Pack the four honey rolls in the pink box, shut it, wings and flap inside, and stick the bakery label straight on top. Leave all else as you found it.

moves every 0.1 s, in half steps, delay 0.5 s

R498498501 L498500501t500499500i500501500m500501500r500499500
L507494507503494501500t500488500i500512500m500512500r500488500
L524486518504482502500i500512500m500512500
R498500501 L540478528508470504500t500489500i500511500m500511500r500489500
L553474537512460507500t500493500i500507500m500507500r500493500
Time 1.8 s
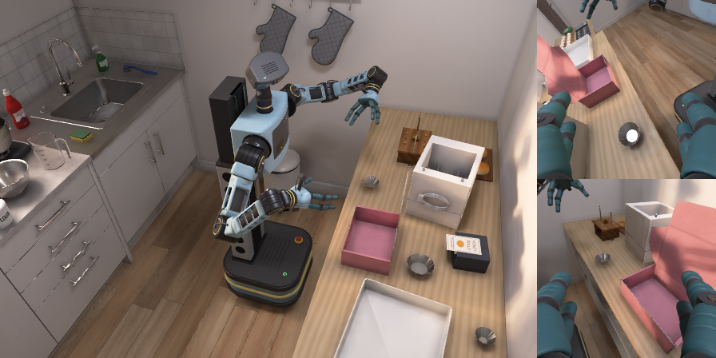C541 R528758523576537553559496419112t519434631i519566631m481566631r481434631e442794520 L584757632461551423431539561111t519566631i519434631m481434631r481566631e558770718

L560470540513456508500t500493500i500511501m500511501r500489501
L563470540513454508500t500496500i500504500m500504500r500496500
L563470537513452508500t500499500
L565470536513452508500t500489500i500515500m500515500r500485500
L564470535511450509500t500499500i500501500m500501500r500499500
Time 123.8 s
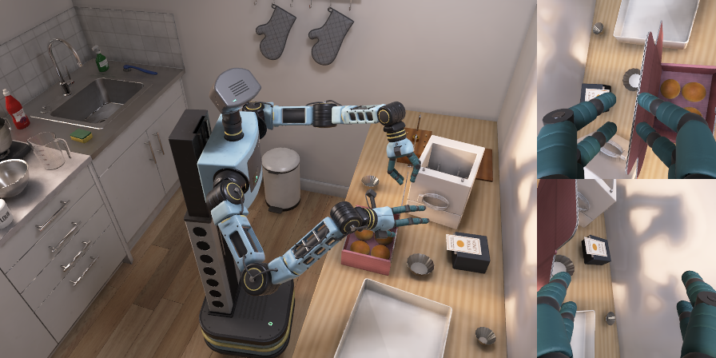C541 R582743463575558532566439457112t519434631i519566631m481566631r481434631e477753434 L599739516523586454408535519021t519519631i519481631m481481631r481519631e538723593

R488504501502502511500
hold
hold
hold
hold
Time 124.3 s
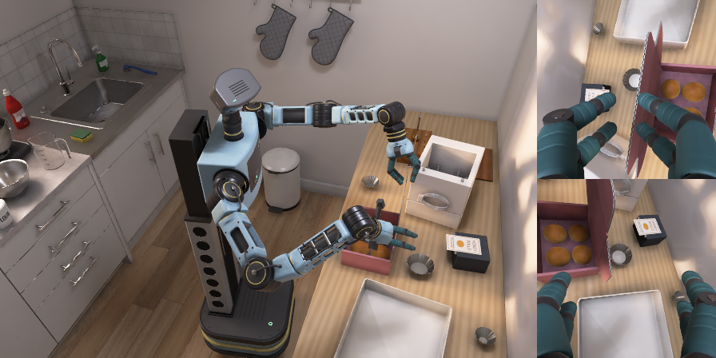C541 R574751461553576537579471446112t519434631i519566631m481566631r481434631e479747432 L599739516523586454408535519021t519519631i519481631m481481631r481519631e538723593

hold
hold
R496496505
hold
hold
R498498504
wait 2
Rt500507500i500493500m500493500r500507500 L495520503501502502500t500499500i500501500m500501500r500499500
Rt500512500i500488500m500488500r500512500 L495542503502504503500t500495498i500506498m500506498r500494498
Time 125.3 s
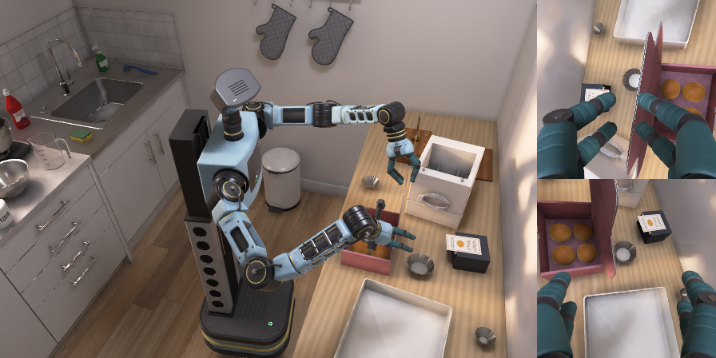C541 R574751461552577537579472446112t519434631i519566631m481566631r481434631e479747432 L599739516523586454408535519021t519519631i519481631m481481631r481519631e538723593

Rt500511500i500489500m500488500r500512500 L496560505503504505500t500496500i500503500m500503500r500496500
Rt500511500i500489500m500489500r500511500 L496564505503504508500t500496498i500506498m500506498r500494498
Rt500511500i500489500m500489500r500511500 L496558505503504508500t500500501i500500501m500500501r500500501
Rt500511500i500489500m500489500r500511500 L495554503503504508500t500497499i500505499m500505499r500495499e501516497
Rt500511500i500489500m500489500r500511500 L497550502t500498501i500501501m500501501r500499501
Rt500511500i500489500m500489500r500511500 L498548504502502506500t500497501i500502501m500502501r500497501
Rt500511500i500489500m500489500r500511500 L498534504t500497501i500502501m500502501r500498501
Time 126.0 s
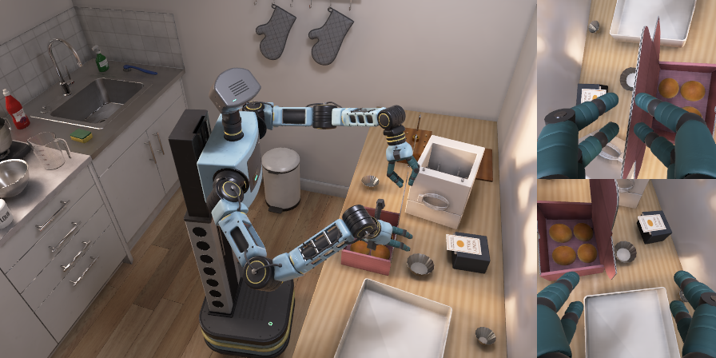C541 R574751461552577537579472446090t519447631i519554631m481553631r481447631e479747432 L599747516520587455408532522013t519515630i519485630m481485630r481514630e539727594

Rt500512500i500489500m500489500r500511500 L497518499t500496501i500503501m500503501r500497501
Rt500512500i500489500m500488500r500511500 L490506481t500495500i500504500m500504500r500496500
Rt500513500i500488500m500488500r500512500 L480502463501500497500t500494500i500505500m500504500r500495500
Rt500506499i500487499m500487499r500513499 L470500462497500488500t500499500i500505500m500505500r500495500
Rt500506499i500494499m500494499r500506499 L462502475493500478500t500496498i500506498m500506498r500495498
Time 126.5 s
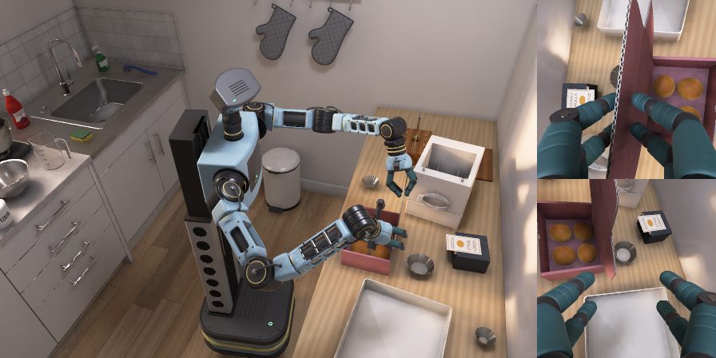C541 R574751461553577537579472446060t519463631i519540632m481539632r481461632e479747432 L598756516515588456407528524008t519512631i519488631m481488630r481512631e539730594

Ri500494500m500494500r500506500 L455504497486498468500t500490495i500513493m500516492r500488494
Ri500496499m500496499r500504499 L453506512482498459500t500485492i500520488m500524486r500482489
Rt500507498i500489497m500489497r500511497 L453508516480498456500t500485492i500521488m500524486r500482489
Rt500502500i500496499m500496499r500504499 L456508517479498454500
Rt500505498i500491497m500491497r500509497 L461508514479498454500
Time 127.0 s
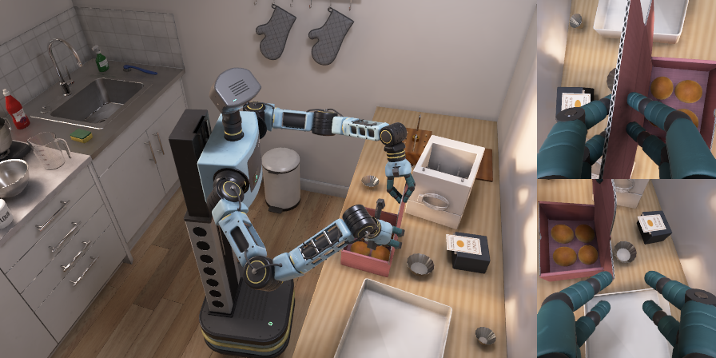C541 R574751461552577537579472446028t519479631i519523631m481523631r481477631e479747432 L596758511517588456408530524001t518508632i519491632m481489632r481506631e539732593

Rt500497502i500503502m500504502r500497502 L466510510479498454500i500521488
Rr500496502 L472510509479498454500e484540559
Ri500505502 L473510510481498453500
Rt500499500 L475512509481498453500
Rm500501500 L477512508480498451500
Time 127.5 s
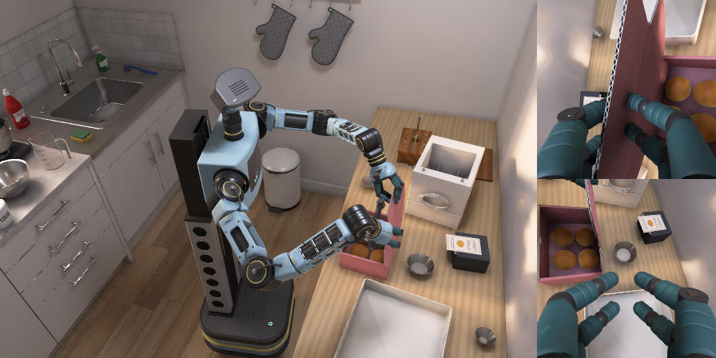C541 R574751461552577537579472446013t519485630i519514629m481514629r481486629e479747432 L588759512544572446422560516000t518506630i519492631m481491631r481505630e539743611

L481514508480498451500
L483514507480500451500t500488494i500522487r500483491
L484514505480500451500
L487516506481500450500
L493516504487504451500
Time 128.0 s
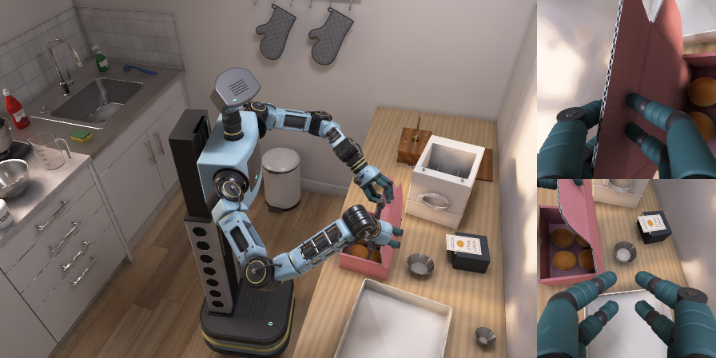C541 R574751461552577537579472446019t519482631i519518631m481518631r481482631e479746432 L583761514564547439444583506000t518506630i519492631m481491631r481505630e535752621

L501518502497506452500
L511518498505508456500e483524504
L518518495511506462500
L524520493515504468500t500490496
L528520491516500473500t500492496m500523486
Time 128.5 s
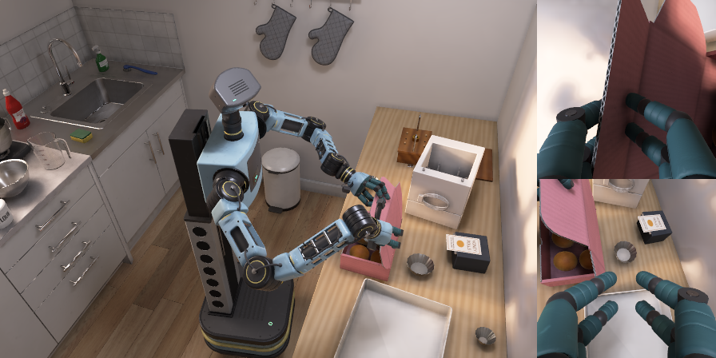C541 R574751461552577537579472446019t519482631i519518631m481518631r481482631e479746432 L581763515573520435470595496000t518506630i519491631m481491631r481505630e528764626

L528520491515498476500t500493497i500525486
L528520491513496477500r500481490
L521516496511498483500m500522487
L513512498
hold
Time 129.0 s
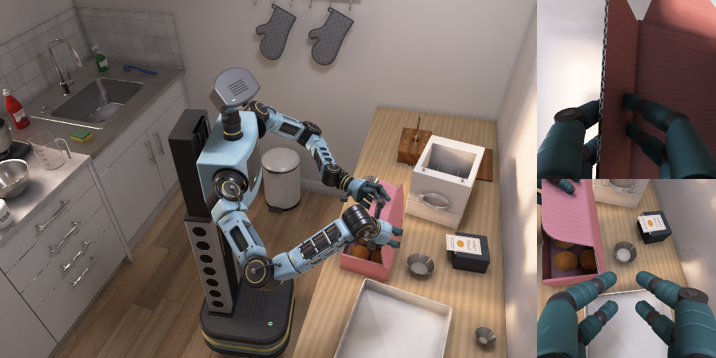C541 R573751461553577537579472446019t519482631i519518631m481518631r481482631e479747432 L583765514573503432496600500000t519503629i519489631m481492631r481506630e526767625

hold
hold
R501502502500502500500 L498498504505496511500t500495498i500512495m500511495r500489495
R504504502 L493490507505496523500t500499500i500499500m500499500r500500499
R507506503 L487482509510498537500t500502500i500498500m500498500r500502500
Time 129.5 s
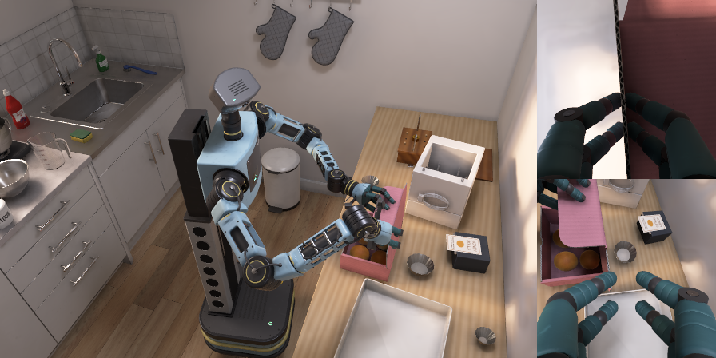C541 R574751461553577537579472446019t519482631i519518631m481518631r481482631e479747432 L587768512573498432508599506000t519504630i519491630m481493630r481507630e525768623

R507506503498502501500 L481476510511498546500t500504500i500496500m500496500r500504500
R505508504 L477470513513500549500t500512500i500492499m500492499r500510500e538424511
R506510506498504501500 L474464512513500552500i500492499m500490499e536422507
R504512507 L473458513514500551500t500508500i500493499m500493500r500507500e534418501
R504512507499502498500 L472452512516500549500t500504501i500495500m500498501e531420496
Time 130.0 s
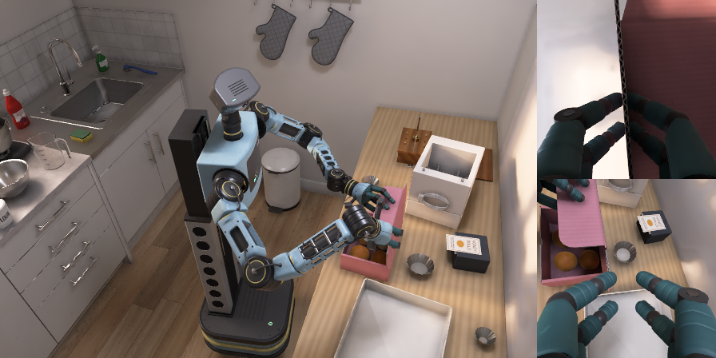C541 R574751461553577537579472445019t519482631i519518631m481518631r481482631e479747432 L586767512573504432502600508000t519504630i519488631m481491631r481508631e527765624

R503514508 L472446512516500549500i500499501e528420488
R503514508 L473440510518500548500i500502501
R501516509499498498500 L473428510516498547500i500505500
R500516507499498498500 L479420512515498545500
R500518507 L513414516507490543500
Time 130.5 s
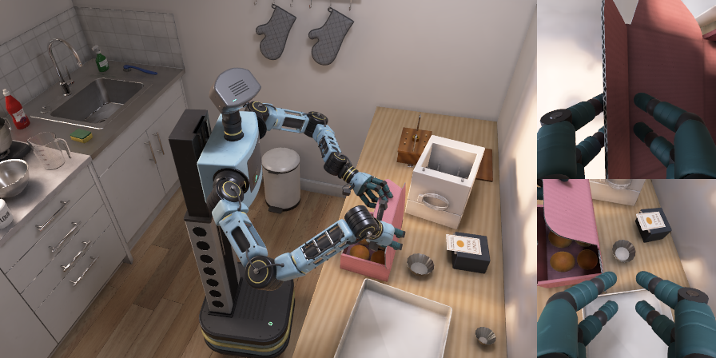C541 R576754462553577535578472444019t519482631i519518631m481518631r481482631e480748433 L582760515567536435467593517023t519517630i519477631m481481631r481517631e534750626

R499516506 L549418520499484542500
R502516506501500497500 L591438529493478543500i500501500
R502514506 L616464538489480545500
R502514506 L626496556488486547500
R502510506 L624522571488494547500
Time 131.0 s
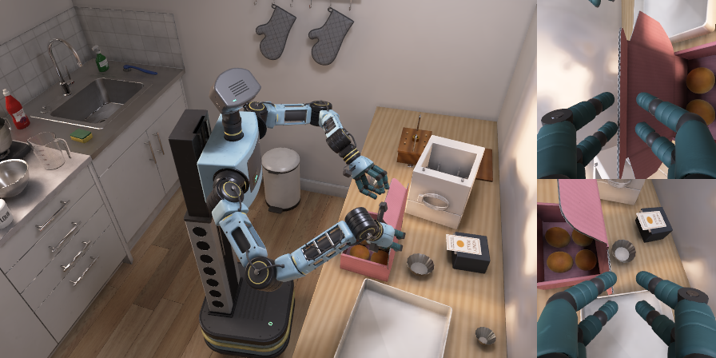C541 R576757463554577535578471445019t519482631i519518631m481518631r481482631e479749433 L578747517553561441440576524020t519518631i519481631m481482631r481518631e538736622

R500510507 L610546590490502543500
R500510507 L594562603492508539500
R500510507 L572578608493512533500
R500508507 L552586604494514528500
R499506506 L531588583497512521500
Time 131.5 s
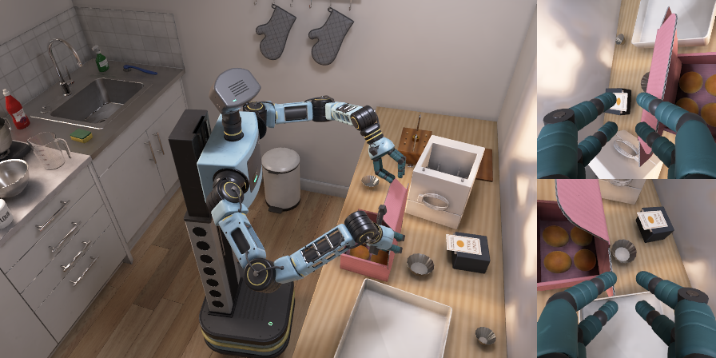C541 R577760464554576535578470445019t519482631i519518631m481518631r481482631e478750433 L596740523540571443419557513020t519518631i519482631m481482631r481518631e540732616

R499504506 L516578557499510513500
L504554531500506507500
hold
R498500501 L497510507
hold
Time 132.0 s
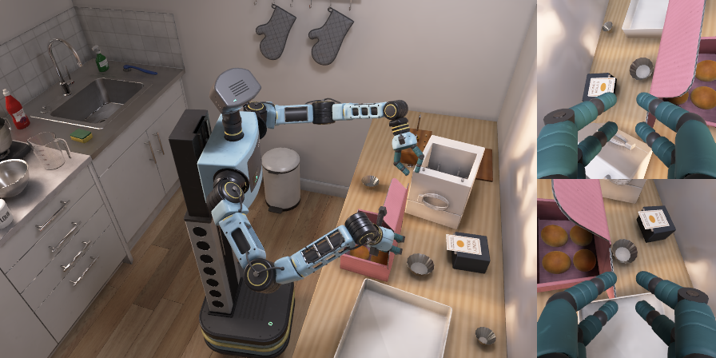C541 R578762465554576535578470445019t519482631i519518631m481518631r481482631e478751434 L613756544515576436408534518020t519518631i519482631m481482631r481518631e540735615

hold
hold
R501516512i500499500m500499500r500501500 L491516494t500499500i500501500m500501500r500499500
R503534519499500498500 L488534486t500497500i500503500m500503500r500497500e497514502
R506550527t500504499i500494498m500494498r500507498 L484550479499500498500t500496499i500506499m500506498r500495499
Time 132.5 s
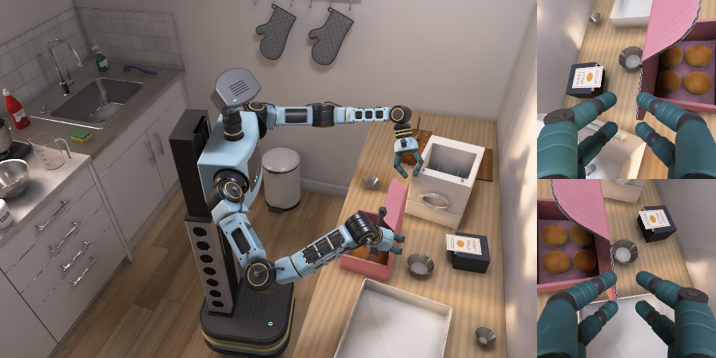C541 R578763465554576535578470445019t519482631i519518631m481518631r481482631e478752434 L614763548511576436407531520020t519518631i519482631m481482631r481518631e539737615

R507554529t500502500i500498500m500498500r500502500 L484554479t500498500i500502500m500502500r500498500
R508550526499500498500t500504499i500493498m500493498r500507498 L485550481t500495498i500506498m500507498r500494498
R505544523t500503501i500497501m500497501r500503501 L488542482t500496501i500504501m500503501r500497501
R506538520t500504501i500497501m500497501r500504501 L489538483m500503501r500497501
R505534518t500504501i500497501m500497501r500503501 L490534485t500497501i500503501m500503501r500498501
R503524512t500505500i500496500m500496500r500505500 L493526490t500495500i500504500m500504500r500496500
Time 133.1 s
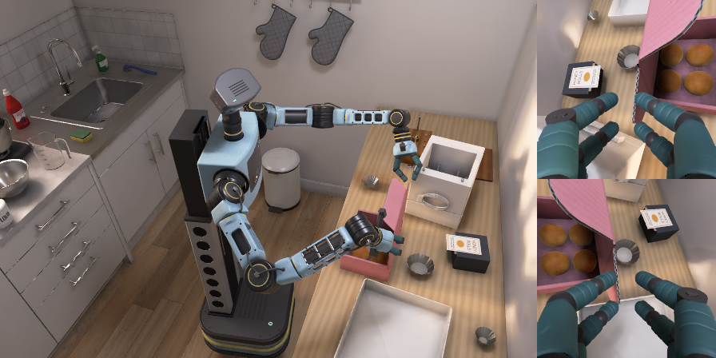C541 R579768467555576535578469445015t519484631i519515630m481515630r481485631e478754435 L613768545512576436407531520013t519515631i519485631m481486631r481515630e539741616

R501514509t500506500i500495500m500495500r500505500 L494514494500498500500t500494500i500505500m500505500r500495500
R496504505504510502500t500506500i500495500m500495500r500501500 L493504500499490503500t500499500i500501500m500505500
R491502508506520506500t500503498i500494497m500494497r500505497 L487502502500480507500t500498499i500503499m500502499r500499500
R488502510508532509500t500507495i500485492m500485492r500513493 L483502504502468513500t500493496i500512494m500511494r500492496
R484502513510540512500t500513492i500478487m500478487r500521488 L481502503503460515500t500488494i500520490m500519490r500484492
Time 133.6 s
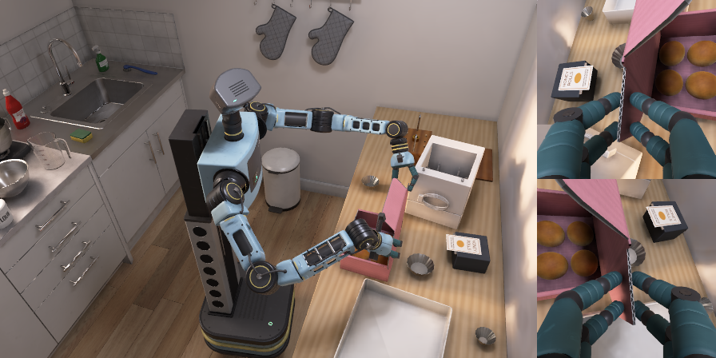C541 R580777472555576535578469445005t519489632i519510631m481510631r481490631e478758436 L611776542512576436407531520004t519510631i519490631m481490631r481511631e538745615

R484500515512544514500i500478488 L478500503502456518500t500485492i500523487m500524486r500480489
R484500515513546513500 L478500503499454517500r500482490
R485500517515546512500i500480489m500478488r500518490 L477500501498452518500t500486493
R486500519517548511500 L478500500496452519500i500521488
R487500520517548508500e506506508 L479500497494452521500e496498515
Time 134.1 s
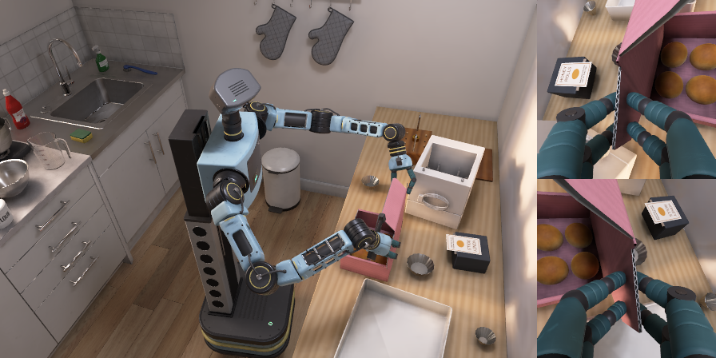C541 R579778473557577530570474434000t519493630i519507631m481508631r481494630e477758436 L609778542517577438404526507000t519506631i519492631m481492631r481507630e537746619

R489500519517548508500e508506509 L479500497493454519500
R490500521519546507500 L479500494493454519500
R491500523521546506500 L478500493491454518500
R494500523521546503500 L480500492489452519500
R494500523521546503500 L479500490488452518500
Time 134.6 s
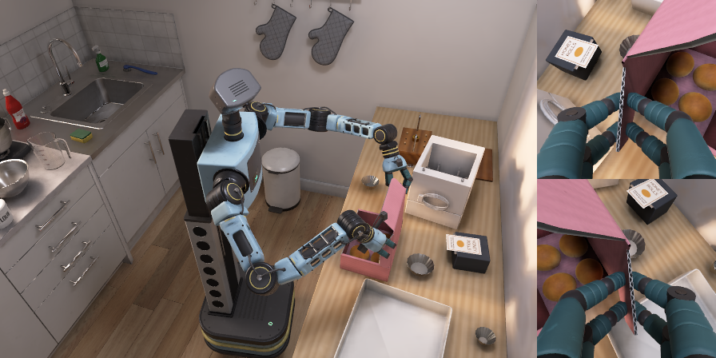C541 R576778476558579519547486413000t519493630i519507630m481508631r481495630e478760437 L605778542526579444404514476000t519506631i519493630m481492631r481505630e536748624

R497500524520546501500 L481500489487454516500
R498500526521546498500 L482500488486454514500
R498500526521546496500 L481502486482454512500
R496502527522544493500 L481502486481454510500i500519490m500522488
R493506529520542487500 L476506489477456505500
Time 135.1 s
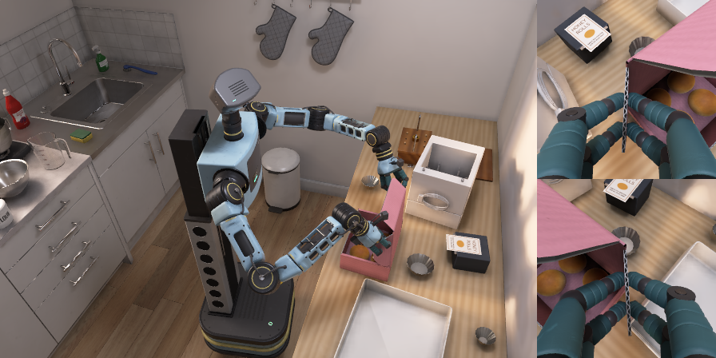C541 R575778479560579511521498402000t519493630i519506630m481508631r481494630e479762439 L602778541532579449414502449000t519507631i519493630m481492631r481506630e535748626

R488508529517540479500 L473508492473460499500e482526524
R481514529511530469500 L467516498468470488500
R474520529505520461500e446532498 L462520504467480479500
R466528528499510455500e427530491 L458528509466492470500
R462532525495500453500e413536495 L456532513469500463500
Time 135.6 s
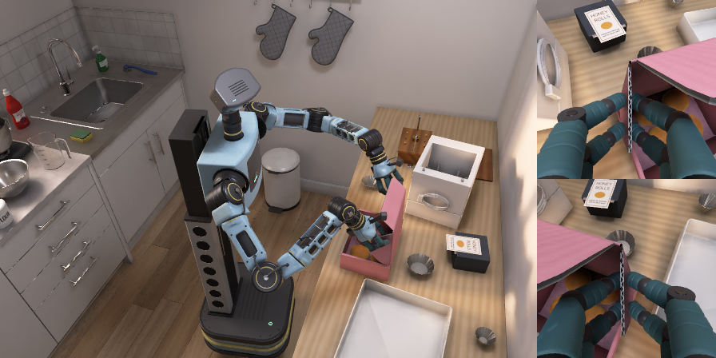C541 R574778483564577502487513402000t519493630i519506630m481507630r481494630e480766443 L598778538543577452437488424000t519507631i519493630m481493630r481507630e534751627

R461536524491494451500e401544506 L457536514469506461500
R461538521487490451500i500483491m500481490r500521489e394548517 L458538516472510458500
R462542518484488453500e392544526 L462540515477514458500m500520489r500480488
R465544516480486456500e392540533 L464542514480516456500
R466546513477484455500e394538543 L467544515482518454500
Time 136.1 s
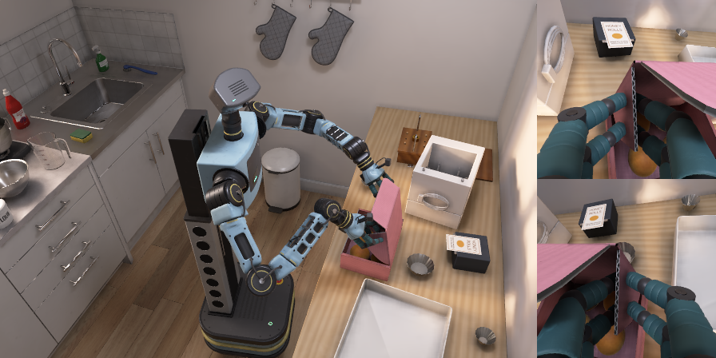C541 R570782488581559494477522405000t519492631i519506629m481507630r481493631e470773443 L592782539560558445445479419000t519507631i519494630m481494630r481507631e526759637

R469548511474482457500e396538557 L468546514485518452500e406578502
R471548510472482458500e398542575 L473548513488518453500e403582487
R474548508470482462500m500482490r500522487e403544596 L476548514492518452500
R477546505471484467500e414544617 L480546513496516457500
R479542504473486474500e425540633 L483540511497514463500t500488494i500514493m500514493r500483491
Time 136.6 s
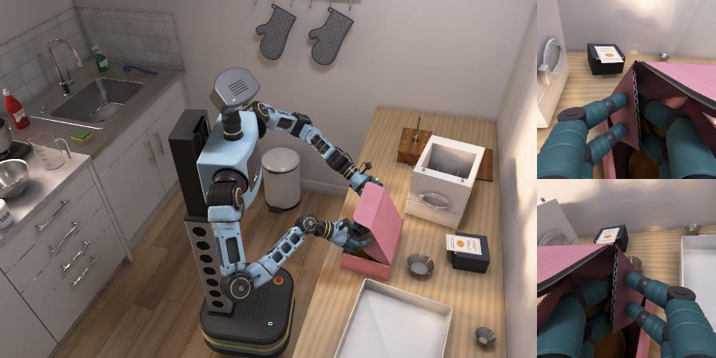C541 R563788491595530496490517402000t519492631i519506629m481506629r481493631e450781448 L585789542568530433434484426000t519507631i519494630m481494630r481508631e511770646

R485532503482490483500 L487528506t500496498i500505498m500505498r500494497
R491520504m500483492 Lt500501500i500499500m500499500r500501500
Lt500503500i500497500m500497500r500503500
Lt500505500i500495500m500495500r500504500
R498504501 L499500498501500497500t500510499i500491500m500490500r500508499
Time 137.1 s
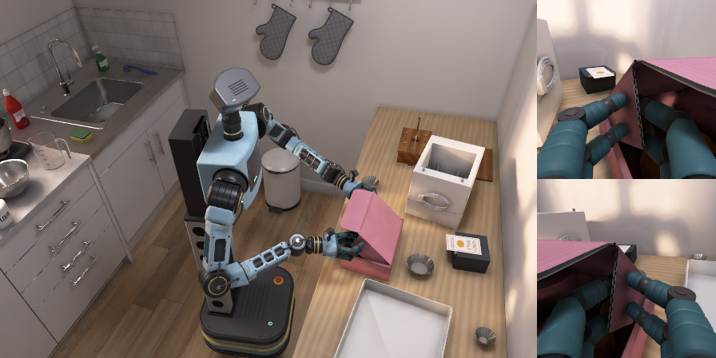C541 R559796492600506503503501400000t519492631i519506630m481506629r481492631e431789465 L581796544565506424424500435000t519507631i519493630m481494630r481508631e494784642

Lt500507500i500490501m500489501r500506500
Li500492501m500492501
Li500498501m500498501
Li500501500
Li500502500m500502500
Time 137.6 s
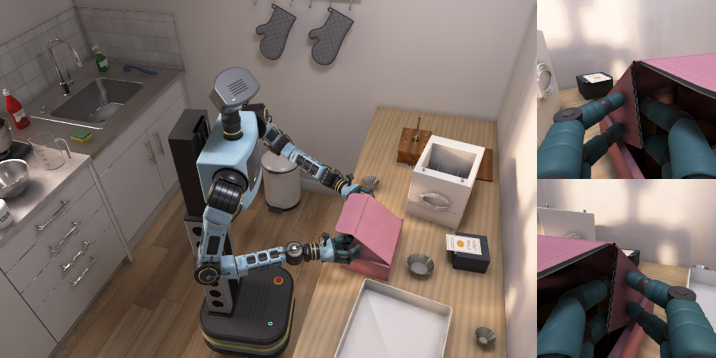C541 R558798492600502505505497400000t519492631i519506629m481506629r481492631e428791475 L580798545564503423423504436009t519513631i519487630m481488630r481513631e491786640

hold
hold
hold
Rt500514492i500484492m500484492r500524486
L499500498
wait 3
L497498499
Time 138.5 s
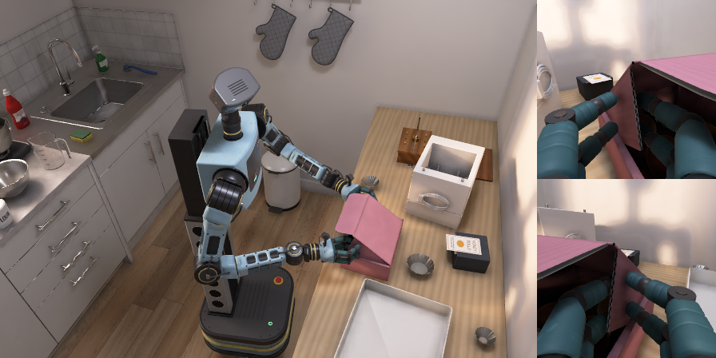C541 R558798492600502505505497400000t519492631i519506629m481506629r481492631e428791475 L581799545564502423423505436018t519517631i519483631m481483631r481517631e491786640

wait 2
L474498512t500501500i500499500m500499500r500502500
L452498525
L431496541
Rm500485493r500524485 L429494556t500505500i500494500m500494500r500505500
L453488581t500517500i500483500m500482500r500517500
L482480603504502499500
L505464602516502499500i500488500
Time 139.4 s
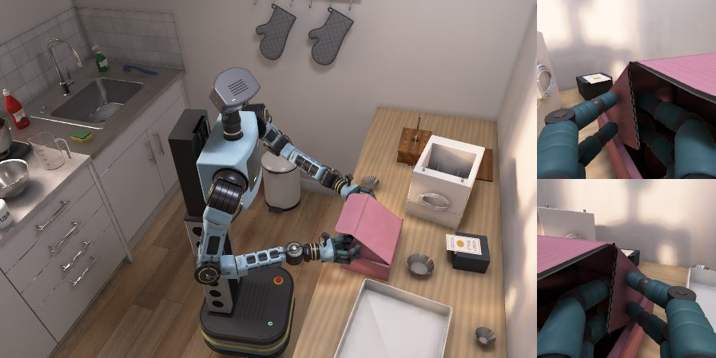C541 R558798492600502505505497400000t519492631i519506629m481506629r481492631e428791475 L578799546564503423423505436019t519518631i519482631m481482631r481518631e489786641

L514448582531502499500
L513438549542504498500
L510436519548504497500
Rt500515492i500485493r500525484 L508442504551504497500
L506448498551504497500
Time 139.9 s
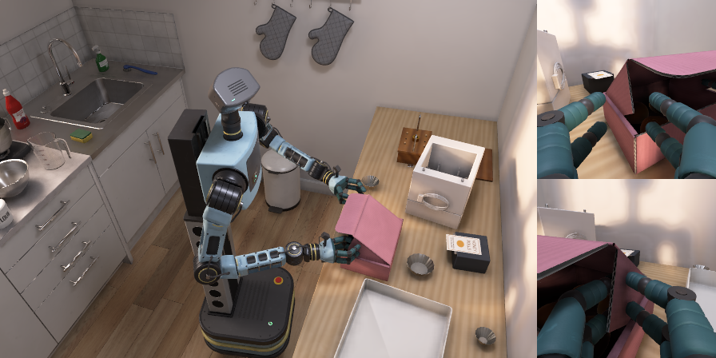C541 R558798492600502505505497400000t519492631i519506629m481506629r481492631e428791475 L570795563563506423423508437052t519534631i519466631m481466631r481534631e479779654

L506454498552504499500
L504458495552506499500
L500460486553508501500
L496462476554510502500e551474479
L496464469553514504500
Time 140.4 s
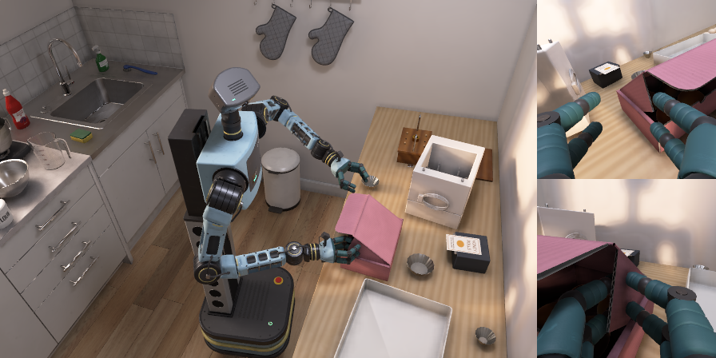C541 R558798492600502505505497400000t519492631i519506629m481506629r481492631e428791475 L572784566561529427421528445054t519535631i519465631m481465631r481535631e496752668

L494466466553514504500
L495468463551516505500
L493470461551516505500
L493472461550518507500
L494476458550518510500
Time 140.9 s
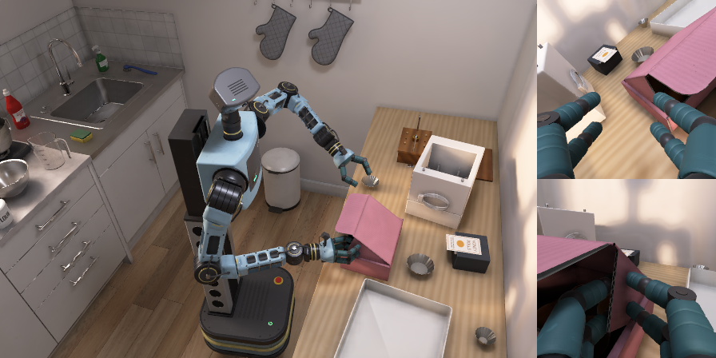C541 R558798492600502505505497400000t519492631i519506629m481506630r481492631e428791475 L573778564559552438419543460054t519535631i519465631m481465631r481535631e507741666

L493478457548518511500
Rm500486493r500526483 L492482452547518512500
L490486449546520515500
L489490447545522518500
L490494444542522520500
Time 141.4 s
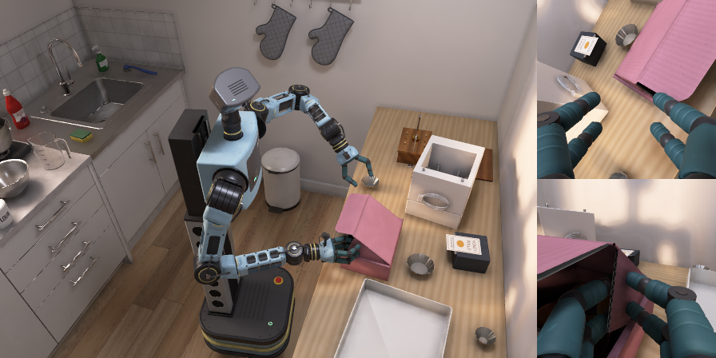C541 R558798492600502505505497400000t519492631i519506629m481506630r481492631e428791475 L572773557550573453414549486054t519535631i519465631m481465631r481535631e521739655

L489496443542522523500
L486502439538522525500
L484508436536524529500e531464381
L482518433533524531500
L482526433529524533500
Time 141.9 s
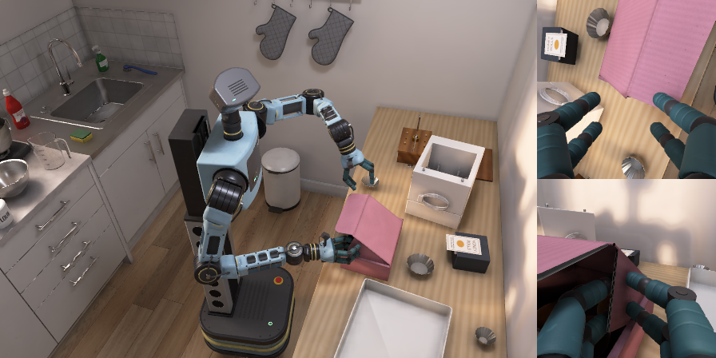C541 R558798492600502505505497400000t519492631i519506629m481506629r481492631e428791475 L570771546533591475409538515054t519535631i519465631m481465631r481535631e534734636

Ri500486494r500526482 L484540439524520529500
L486548449517516525500
L489540469
hold
hold
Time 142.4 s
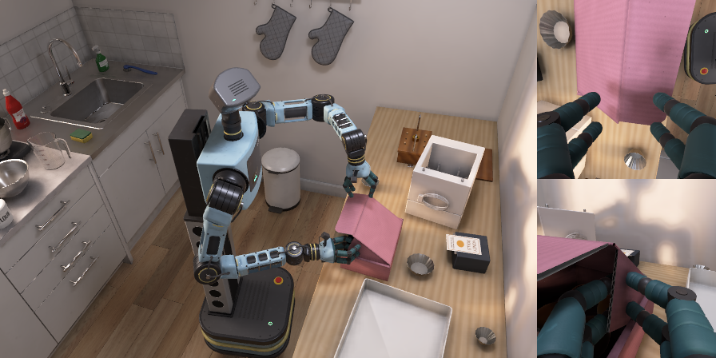C541 R558798492600502505505497400000t519492631i519506629m481506629r481492631e428791475 L567774534511599494408512537054t519535631i519465631m481465631r481535631e540729612

L498502501500500500500
hold
hold
L498498501
Rt500508496i500493497m500493497r500514492 L498500501
